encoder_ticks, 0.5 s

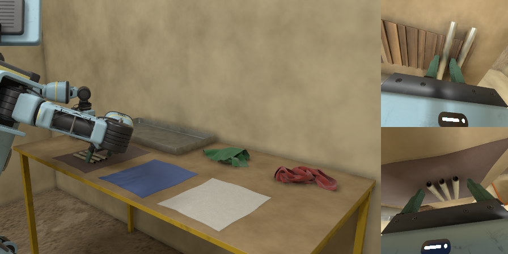R joints 90 50 -81 110 91 -56 -38, 454 -117 828, -1 57 -82, -100 -2 0, 104. L joints 105 30 -85 62 82 -84 33, 636 256 837, 0 0 -100, -2 100 0, 27. Torso joints 406. Base. Camera -407 -1411 1366, 73 64 -26, 66 -75 1
3070,2612,1131,3301,3078,1409,1614,104,3243,2390,1081,2754,2976,1087,2424,27,406,0,0,2048

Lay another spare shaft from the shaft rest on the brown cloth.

3062,2609,1128,3295,3072,1415,1611,104,3236,2387,1081,2748,2972,1094,2421,27,406,0,0,2048
